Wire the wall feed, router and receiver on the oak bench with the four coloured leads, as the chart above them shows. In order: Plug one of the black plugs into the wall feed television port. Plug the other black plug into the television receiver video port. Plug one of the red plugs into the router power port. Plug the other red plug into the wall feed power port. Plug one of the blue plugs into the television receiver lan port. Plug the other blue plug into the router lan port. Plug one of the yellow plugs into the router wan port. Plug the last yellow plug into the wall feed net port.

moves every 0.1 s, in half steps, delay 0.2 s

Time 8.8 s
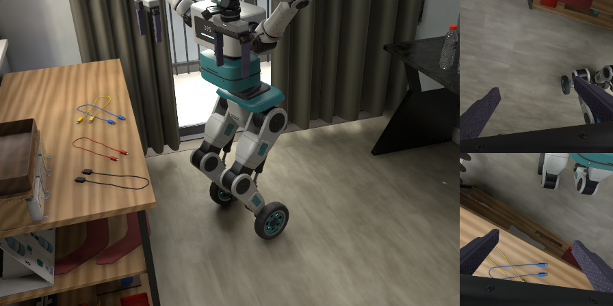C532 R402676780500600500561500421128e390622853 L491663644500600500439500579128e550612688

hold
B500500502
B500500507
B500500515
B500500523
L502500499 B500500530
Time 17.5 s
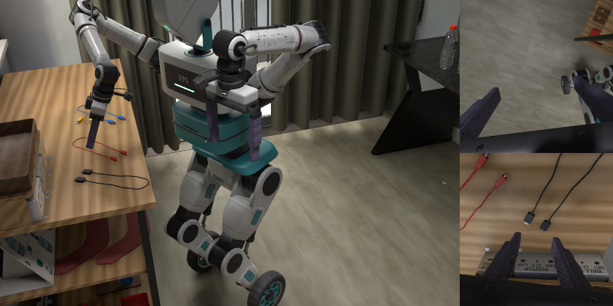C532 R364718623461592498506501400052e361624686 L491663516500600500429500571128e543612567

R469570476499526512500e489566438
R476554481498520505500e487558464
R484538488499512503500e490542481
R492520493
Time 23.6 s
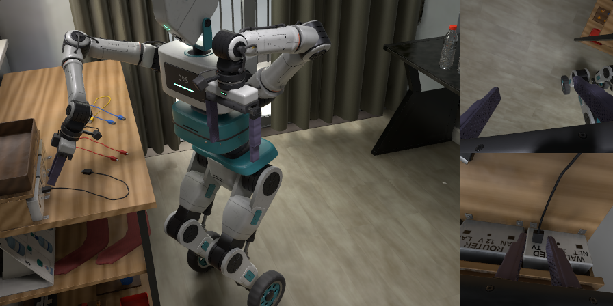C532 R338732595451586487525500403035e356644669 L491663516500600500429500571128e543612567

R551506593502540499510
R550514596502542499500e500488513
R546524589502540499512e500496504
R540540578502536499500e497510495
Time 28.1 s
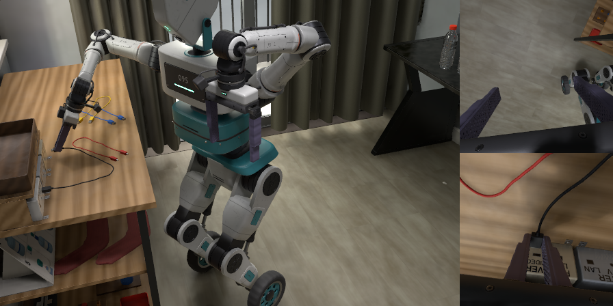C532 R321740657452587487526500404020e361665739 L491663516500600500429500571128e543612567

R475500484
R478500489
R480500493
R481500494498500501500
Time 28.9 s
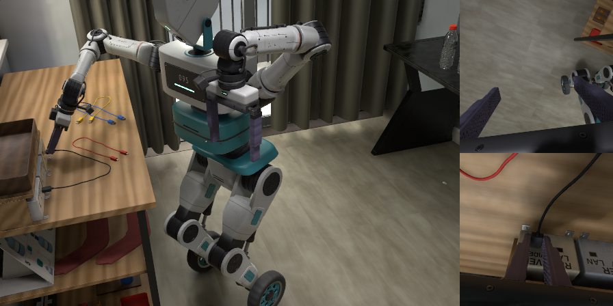C532 R315740653453587487526500404020e358663734 L491663516500600500429500571128e543612567

R496500500
R503500501
R505498502
hold
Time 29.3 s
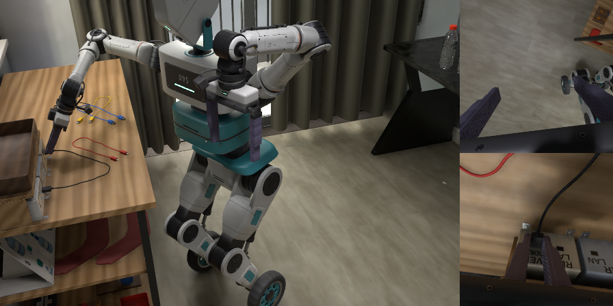C532 R314740653453587487527500404020e358663734 L491663516500600500429500571128e543612567

hold
R500498500
hold
hold
hold
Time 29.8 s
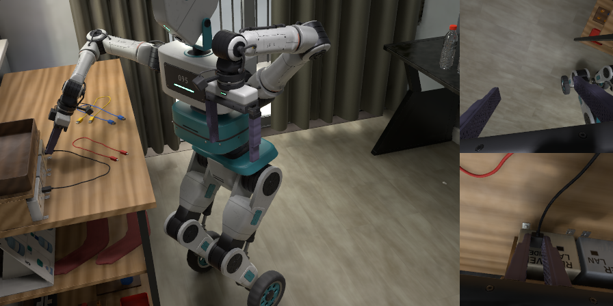C532 R314740653452587487526500404020e358663734 L491663516500600500429500571128e543612567

R503498501500500500515
hold
hold
hold
hold
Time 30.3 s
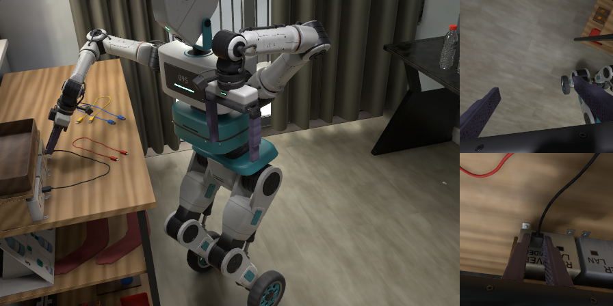C532 R314740653452587487526500404035e358663734 L491663516500600500429500571128e543612567

R514484504
R533460510
R550448509502506492500
R565452506505514479500
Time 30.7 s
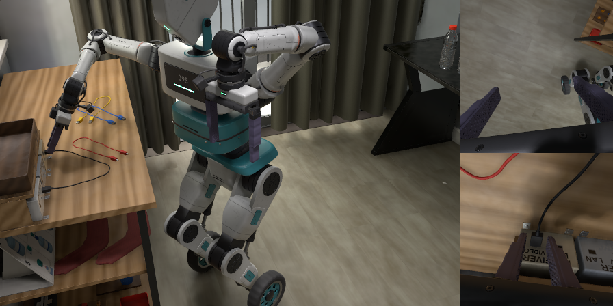C532 R317737654452587487526500404035e358663735 L491663516500600500429500571128e543612567

R575470500506526465500
R581492495507536451500
R584502491504540445500
R587504492501542443500
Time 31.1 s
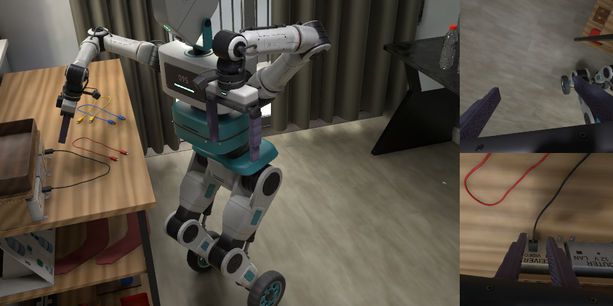C532 R333729655473596497509499400035e357659732 L491663516500600500429500571128e543612567

R587504492495542441500
R587504492490542444503
R584506491487540446500
R584510491483540448500
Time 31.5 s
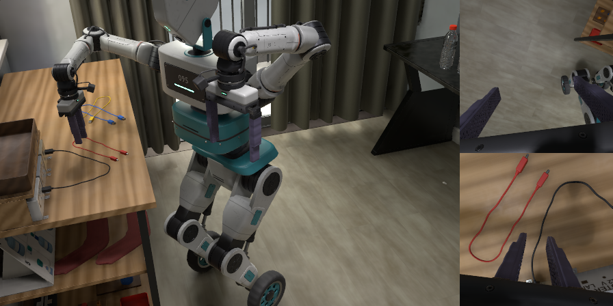C532 R350730653509600498481500402035e355658728 L491663516500600500429500571128e543612567

R578524492482540458500
R571540493483536468500
R553544496490526481500
R530538497496516493500
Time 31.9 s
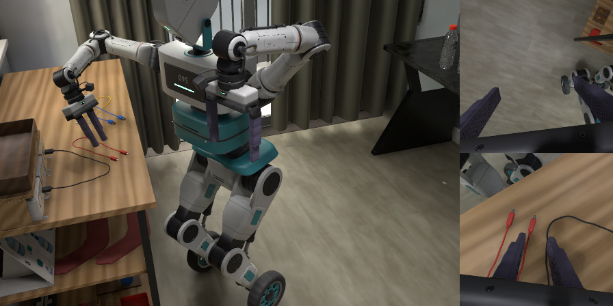C532 R367734652539590479452500412038e359664737 L491663516500600500429500571128e543612567

R512522498499508498500
R504508500
hold
hold
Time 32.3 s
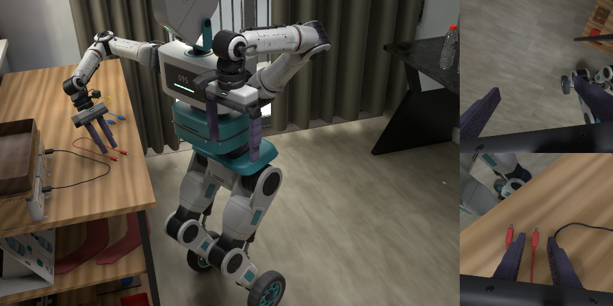C532 R373740651541586471443500418038e363668742 L491663516500600500429500571128e543612567

R505520497501500502489
R512538493501500502488
R511538494
R503530496
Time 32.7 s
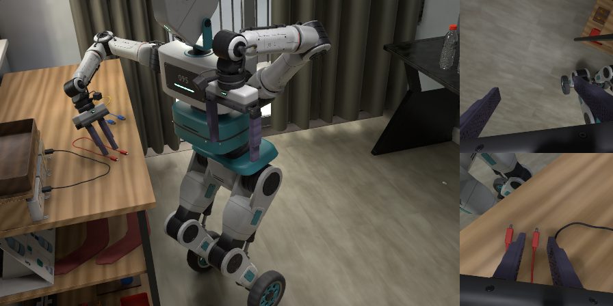C532 R374743651541587472443500418038e363668742 L491663516500600500429500571128e543612567

R500518500
hold
hold
R500498500500500500474
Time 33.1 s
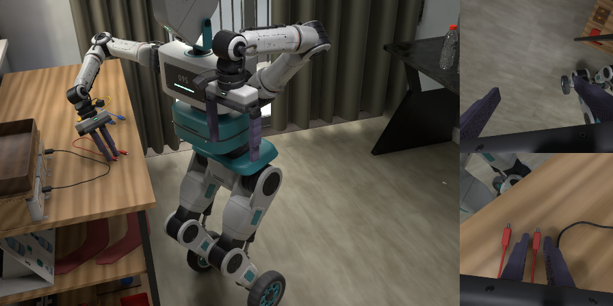C532 R375749650541587472443500418026e361668740 L491663516500600500429500571128e543612567

hold
hold
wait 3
R495472496
R487440489500504500500
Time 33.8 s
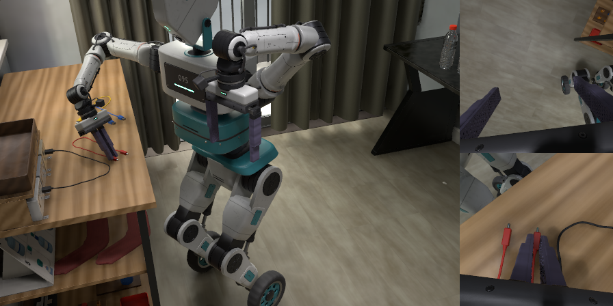C532 R375748650541587472443500418011e361668740 L491663516500600500429500571128e543612567

R478424480500520500500
R471426472500536500500
R467452468500554500500
R462480468500566500500
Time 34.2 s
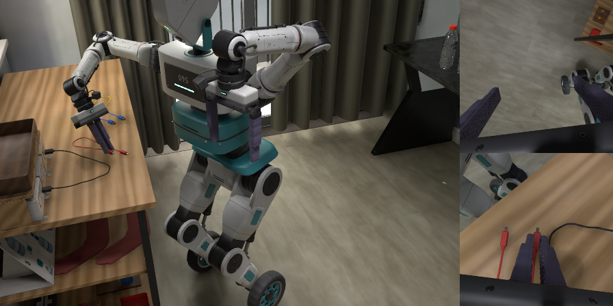C532 R372738648539587469438500422011e362667741 L491663516500600500429500571128e543612567

R462496468498570501500
R463500470498572501500
R465502469498572501500
R464500467498572501500
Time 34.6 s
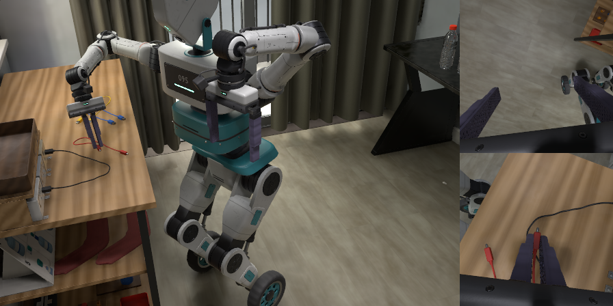C532 R365731641521587455409500458011e365668745 L491663516500600500429500571128e543612567

R464500467499574498500
R465500469499574498500e468480458 Le501500502
R463502470500572500500e461472441
R462500468498572501500e457472425
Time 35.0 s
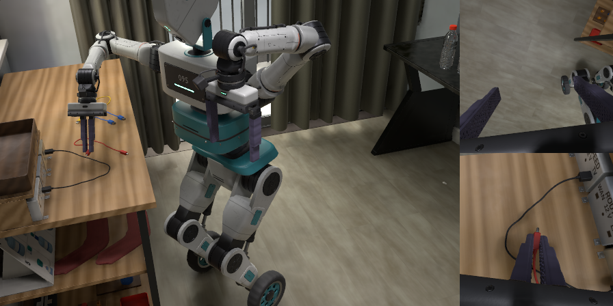C532 R357732634494587451401500511011e363667742 L491663516500600500429500571128e543612567

R463502470500574500500e455472408
R463502470500574500500e458472393
R462502468498572501500e467476384
R460506469498570501500e475482391
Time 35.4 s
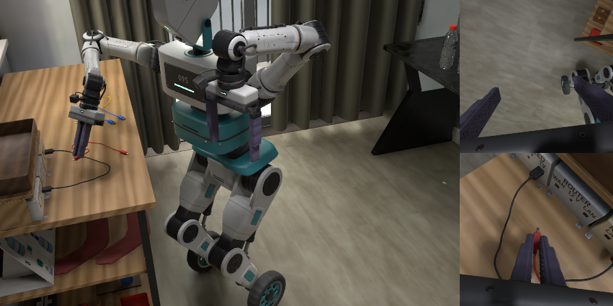C532 R349732627470587461420500561011e354661726 L491663516500600500429500571128e543612567

R453518473500560500500
R451530477500546500500
R455532484498528501500
R467526490498514501500
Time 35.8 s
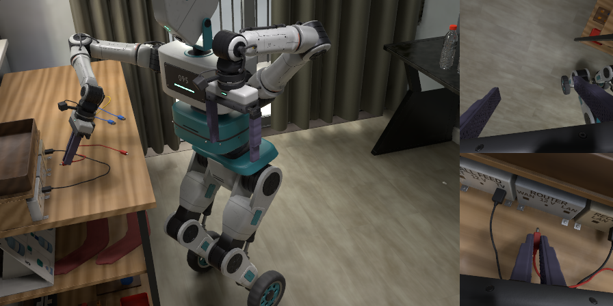C532 R340734620454587480460499592011e348658703 L491663516500600500429500571128e543612567

R482516496
hold
hold
hold
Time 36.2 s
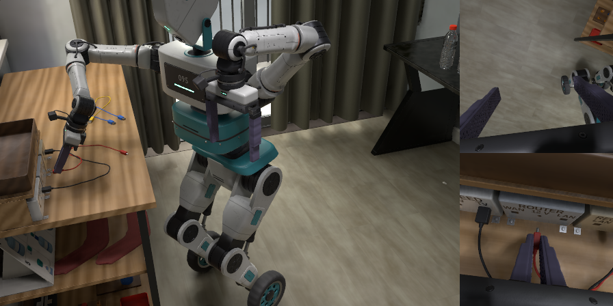C532 R333740618451586487474500596011e347660696 L491663516500600500429500571128e543612567

R485500497
R471500493
R470500491
R477500492
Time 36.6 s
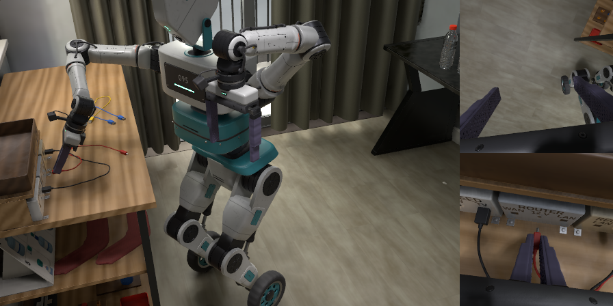C532 R331740617451586487473500596011e347660697 L491663516500600500429500571128e543612567

R481500494
R478498494498502501500
R476498493
R473498492
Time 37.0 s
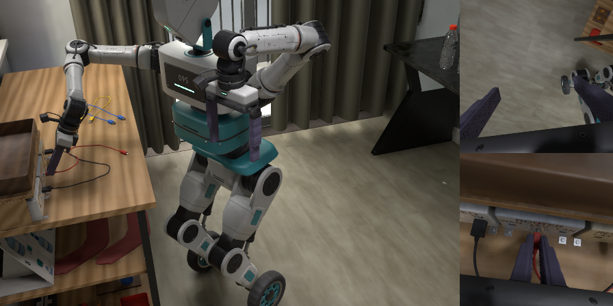C532 R327740616452587487473500596011e347661696 L491663516500600500429500571128e543612567

R474498494
R484498495
R493498499498500505500
R501498502
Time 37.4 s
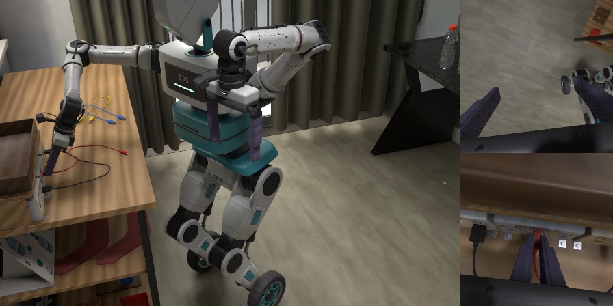C532 R325740615453588487474500596011e347661696 L491663516500600500429500571128e543612567

R503498501
R503498501
hold
hold
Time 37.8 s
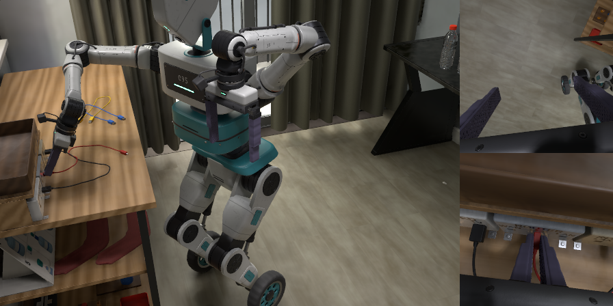C532 R325740615452587487474500596011e347661696 L490663516500600500429500571128e543612567

R503498501500500500515
hold
hold
hold
hold
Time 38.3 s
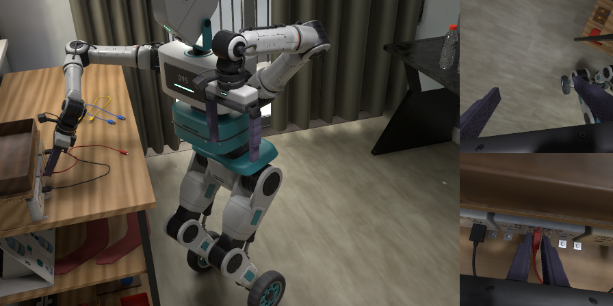C532 R325740615452586487474500596026e347661696 L491663516500600500429500571128e543612567

hold
R508488502e502486499
R524466507
R542450514500492500500
R552448524500478500500
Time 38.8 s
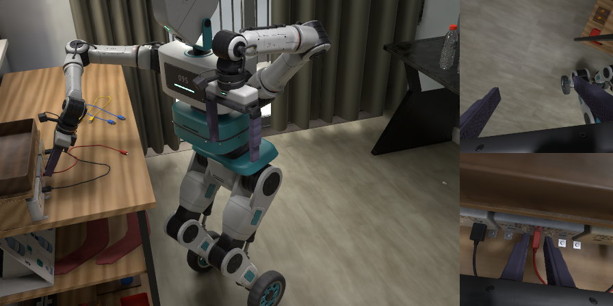C532 R326739616452586487474500596026e347660696 L491663516500600500429500571128e543612567

R555462534502460499503
R552484542502442499500
R550500546500432500500
R551504548500430500500
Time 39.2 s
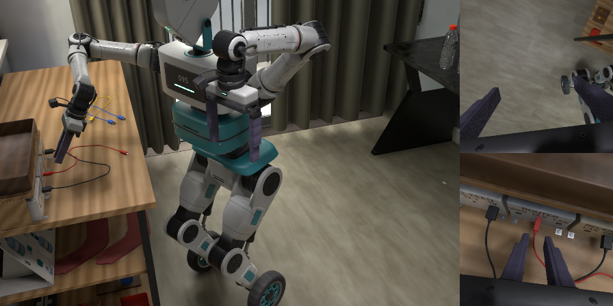C532 R336729621454586479458500591026e349657707 L491663516500600500429500571128e543612567

R552504545502430499500
R552504545502430499500
R550502546500428500504
R550502546500428500500
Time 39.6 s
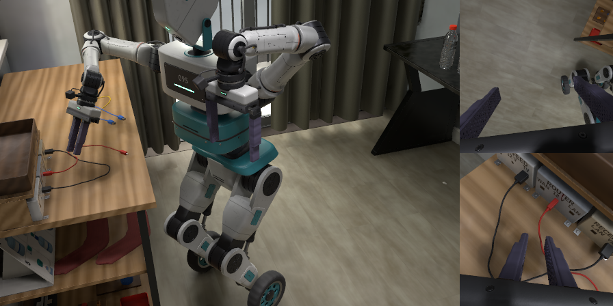C532 R347729631471586459418499558029e357663733 L491663516500600500429500571128e543612567

R550504546502430499500
R550504546502430499500
R550504546502428499503
R550502546502428499500e520514516
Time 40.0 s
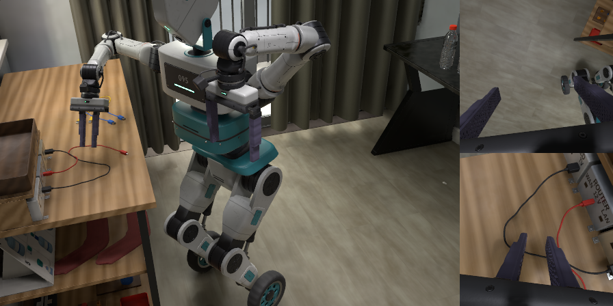C532 R360729642498586450400499502033e372671752 L491663516500600500429500571128e543612567

R550504546502428499500e508512507
R552508545500430500500
R550520546500434500500
R546536543502440499500
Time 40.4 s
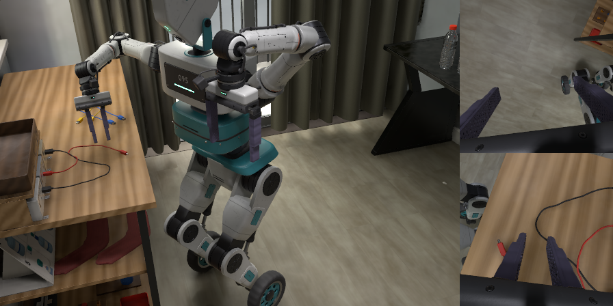C532 R371730652524586456413500451036e375673754 L491663516500600500429500571128e543612567

R537544535502454499503
R526540522500474500500
R514528513501488502500
R506514506
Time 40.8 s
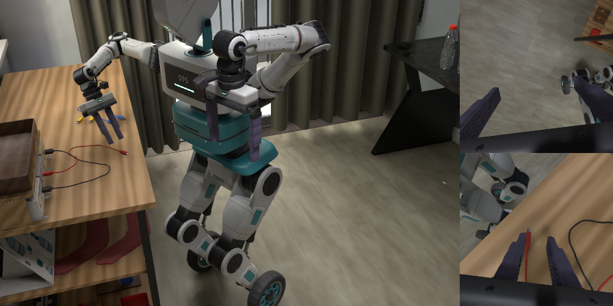C532 R379737660539586468437500423036e374672754 L491663516500600500429500571128e543612567

hold
hold
hold
hold
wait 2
